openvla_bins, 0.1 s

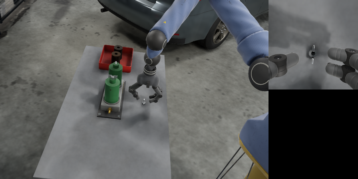R 55 51 1323, -11 75 65, 99 11 4, 46, tips 0 -36 161, 15 33 161, -15 33 161. Base. Camera 928, 10 -75 -65

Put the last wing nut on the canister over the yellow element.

128 130 130 128 128 128 58 128 129 128 128 128 128 128 128 128 128 128 128
